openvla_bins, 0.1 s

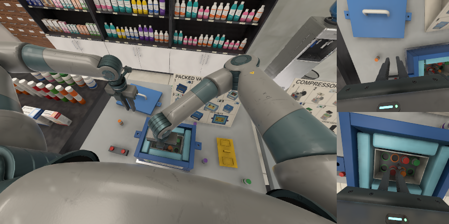R -28 185 608, 0 53 85, 98 16 -10, 20. L -208 -20 624, 0 53 85, 98 16 -10, 24. Base. Camera 696, 0 -53 -85

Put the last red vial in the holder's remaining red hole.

128 128 128 128 127 128 71 128 128 128 128 128 128 47 128 128 128
